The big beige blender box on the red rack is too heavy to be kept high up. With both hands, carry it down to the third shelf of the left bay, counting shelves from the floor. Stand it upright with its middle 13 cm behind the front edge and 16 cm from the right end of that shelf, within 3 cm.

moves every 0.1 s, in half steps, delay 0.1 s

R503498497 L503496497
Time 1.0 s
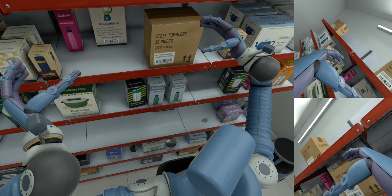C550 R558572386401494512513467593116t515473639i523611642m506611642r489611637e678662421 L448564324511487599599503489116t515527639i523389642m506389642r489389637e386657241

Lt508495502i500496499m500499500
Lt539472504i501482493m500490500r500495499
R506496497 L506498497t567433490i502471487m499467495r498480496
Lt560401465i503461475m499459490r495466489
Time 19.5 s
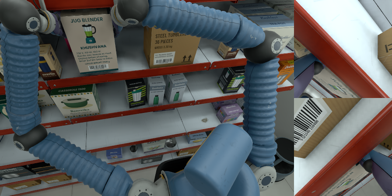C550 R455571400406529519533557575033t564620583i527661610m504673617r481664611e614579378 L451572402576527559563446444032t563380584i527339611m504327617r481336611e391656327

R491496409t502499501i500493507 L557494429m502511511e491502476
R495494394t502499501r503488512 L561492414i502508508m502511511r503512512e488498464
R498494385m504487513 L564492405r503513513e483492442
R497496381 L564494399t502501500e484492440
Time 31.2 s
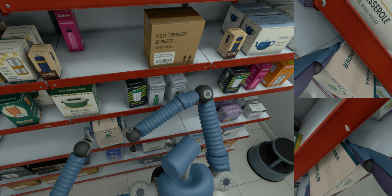C550 R449737387406531511528556578032t563620584i527661611m504673617r482663612e598680411 L444737389570529565568447449030t560379584i528340612m505328618r482338613e388758235

R503526525504500504500t501499500m503490510r503488511 L571526548506516500500t499500500i499502503m501511511
R496526510504498504500i500492508 L565528531504514501500i499503503
R489520500t502499500m502489512r501488511e477514506 L558522518t498500500i500502502m503511511
R484514496504492501500i499493508m502488511r501489511 L552518513504510501500t497499501i500503503
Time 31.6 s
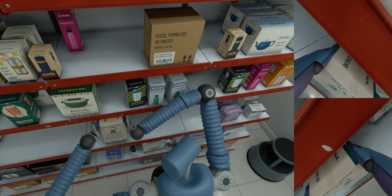C550 R455743395407530519533556576031t559621584i528661611m505673617r483663612e603682414 L451743398575528560564447444030t558379583i527339612m503328618r481337612e383758246

R479512493i499492508m502489511 L548514508
R477510492 L547512507
R475506492i497493508m500489511r499489511 L542508508t501501500m503510511r506522519
Rt503499501i496492508m499489511 Lr506522519
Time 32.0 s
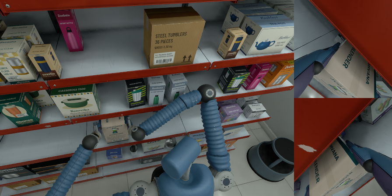C550 R457746396407530520535555576030t559621583i529660611m507672618r485663612e603682415 L453746399576528559564449442030t558378584i527339611m504328618r482338613e383757246

Rt503499501i496493508m498489511r498489511 Lt502501500i499503503m502510510
Rt504498501r497490510 Lt500500501m501509509
Rt502499501i496493508m499490510 Lt500499500i498503502m500509509r504521518
Rm499490510 Lt501500500r503520518
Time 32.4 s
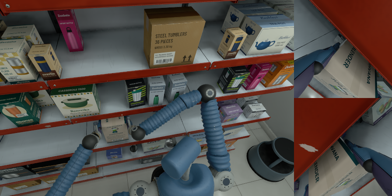C550 R457746397407532519535554577032t564619584i528660612m505672618r483662613e603682414 L452747399576529558564449443029t558379584i528340612m506328618r483338613e383757247

R473502487t500500501i496493507 Lm500509509
R475502486499494507500t498500501m499490510r498491509 Lt497500501i498502503
R484500484t499500501 L533502504t500501501i498502503
R501496482503496508500t497501501 L517500500m500509509
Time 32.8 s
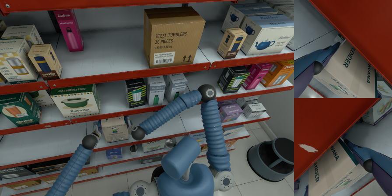C550 R457746397407532519534554577033t567618584i527660612m504672618r482662613e603682415 L452747399576529558564449442030t559378584i527339610m505328618r483338613e383757247

R523490483506496508500t496502501r498492508 L504500499t503501500i498502503m499509508r503519517
R544482484509496508500t497501500i498494506m500491509e531492500 L500498497i500500501m498506506r502518515e504504490
R569476487508496506500i500497504m500494506r500495505e555488498 L501494496t502500500i501498498m498505504r501517514
R589478490508496503500t501500499i501501499m500496504r501503497e574488500 L506494497t502500500m498503503r501514511
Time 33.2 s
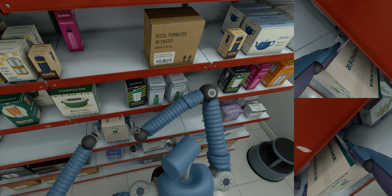C550 R464744394406529520533550580024t563619584i524654618m504663627r480654621e611679413 L451747398576529558564449442026t560379584i526341613m505336625r484346621e383758245

R602480494506494500500t500500499i502505494m500507493r501508493e592490501 Li501499498m499494495r501512509
R609482496504494496500i502505494m501509491r501507492e602494500 Lm500492493r501509506
R612484496501492493500i502504495m501508491e613502500 Lm500493492r501507505
R612484496499488490500r501502497e626510498 Lr501504504
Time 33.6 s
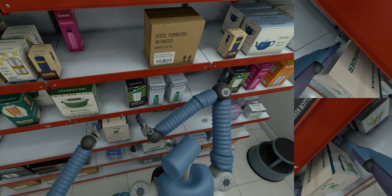C550 R482741394406529518530547583029t562620583i526659613m504669621r481662614e627677413 L451747398577528557563449441029t562380584i527340611m504331622r483349624e383758245

R612484496494484489500r500503496e637518493 Lm500498498r501503502
R610484494490482484500e643528490 Lr501501501
R610484494487480482500e647540486 Lr501500500
R607478494484476482500e647550480 Lr501499499
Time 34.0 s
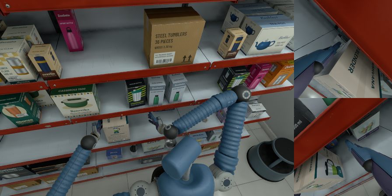C550 R505739392407537508526547584031t562620583i527660611m504672618r482659617e657680411 L451747398577528557562449441031t562380584i527339611m504328618r483348623e383757245

R603476493484472482500e640560479 Lr501498498
R598472490484470482500e622564480 Lr501497497
R589470487483468483500e600568484 Lr500492492
R578468484484468484500e583564490 Lr498492492
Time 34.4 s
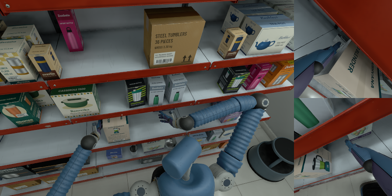C550 R527736390414548486517554583031t562620583i527660611m504672617r482659617e687692406 L452747398578528557562449440031t562380584i527339611m504328618r483345620e384758244

R566472484489466486500e562560497
R554478483494462492500e545558503
R535494490501462499500e533558513
R518518499508464506500e523560520
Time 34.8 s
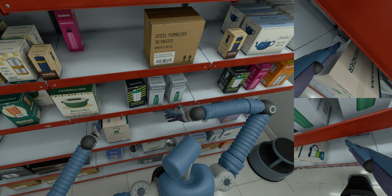C550 R542731385425554462502560580031t562620583i527660611m504672617r482659617e702705404 L451747398578527557562449440031t562380584i527339611m504328618r482338613e384758244

R503542511513468513500e517566525
R493564521517472520500e517574525
R484578533518476524500e514580528
R482588538518478524500e510584530
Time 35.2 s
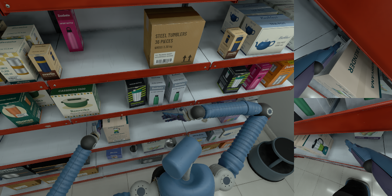C550 R543741388431551449475549583031t562620583i527660611m504672617r482659617e707722409 L451747398578527557562449440031t562380584i527339611m504328618r482337613e384758244

R482594544517480525500e507588527
R482598547516484524500e503590525
R480592545514486523500e499582524
R482584544513488518500
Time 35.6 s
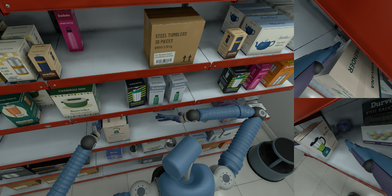C550 R539758396431547445458535583031t562620583i527660611m504672617r482659617e709736413 L451747398578527557562449440031t562380584i527339611m504328618r482337613e384757244

R487566535510492516500
R492550525506494511500
R496528516504496507500
R500510506
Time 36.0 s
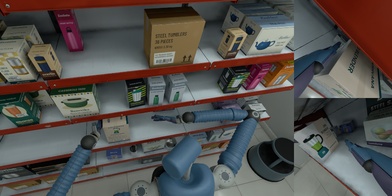C550 R536773403430543443448524582031t562620583i527660611m504672617r482659617e708749417 L451747398578527557562449440031t562380584i527339611m504328618r482337613e384758244

hold
hold
hold
hold
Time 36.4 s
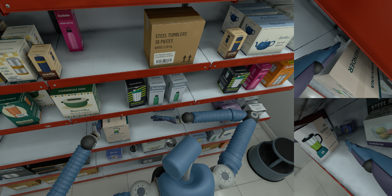C550 R535775404430542443447522582031t562620583i527660611m504672617r482659617e708751417 L451747398578527557562449440031t562380584i527339611m504328618r482337613e384758244

hold
L501496501
hold
hold
hold
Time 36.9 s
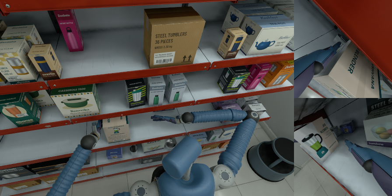C550 R535775404430542443447522582031t562620583i527660611m504672617r482659617e708751417 L451747399578527557562449440031t562380584i527339611m504328618r482337613e384758244

R486494492499500501500 L503496497
R469494483497498503500 L504498496
R452492475497496503500e446496540 L504500493501502501500
R442490470496496504500e432498545 L506500492
R435488466494496506500e428504550 L506498492503502500500
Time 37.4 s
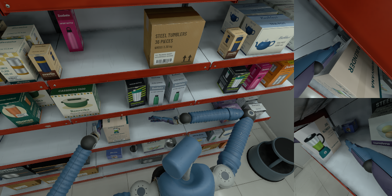C550 R529774401430540441445523581031t562620583i527660611m504672617r482659617e702750422 L452748398578528556562449440031t562380584i527339611m504328618r482337613e384757244

R436492468494496506500e422510547 L507500493
R439490470496496504500e425516544 L507498493
R441492472496496504500e425518541 L507498493500502500500
R443494472494496506500e424520537 L507500496
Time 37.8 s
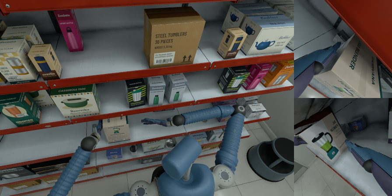C550 R515772394431536438442524578031t562620583i527660611m504672617r482659617e687751431 L452748397578527556561450439031t562380584i527339611m504328618r482337613e384757242

R443496475494498506500e427522537 L510500499501502501500
R445496479494498506500e421528534 L513498501501502501500
R506496506500500500500 L503494503500500500500
R507494501 L503492503
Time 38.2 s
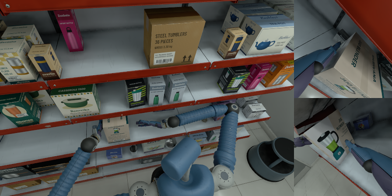C550 R508771391431534436440524576031t562620583i527660611m504672617r482659617e679753435 L453749396579526555560450437031t562380584i527339611m504328618r482337613e384757242

hold
R504496501 L503494500
hold
R503498500e489490503 L503494500
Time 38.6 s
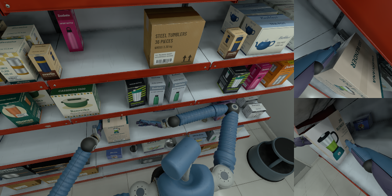C550 R508771391432534436440524576031t562620583i527660611m504672617r482659617e679752435 L453749396579526555560450438031t562380584i527339611m504328618r482337613e384757242

Re490478501
Re489472500
Re492474500
hold
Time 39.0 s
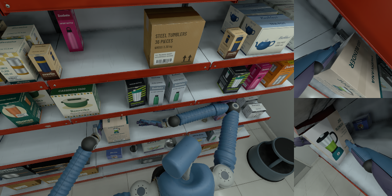C550 R509771391431534436440524576031t562620583i527660611m504672617r482659617e679749435 L453748397579527555560450438031t562380584i527339611m504328618r482337613e385758242

R500498497 L500498497
hold
hold
R503496497 E495500
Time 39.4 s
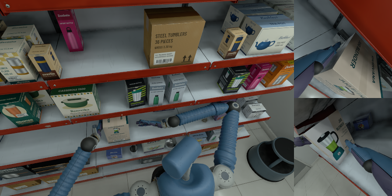C550 R508771391432534435440524576031t562620583i527660611m504672617r482659617e678747435 L453748396579526555560450438031t562380584i527339611m504328618r482337613e385757241

E477500
R501498499 E448500
E414499
E385499
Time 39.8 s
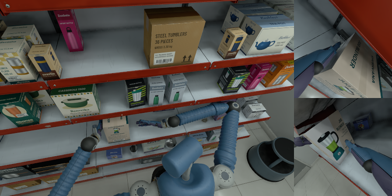C550 R508771391432534436440524576031t562620583i527660611m504672617r482659617e678747435 L453748396579526555560450438031t562380584i527339611m504328618r482337613e385757241

E365499
E357499
E361499
E377499
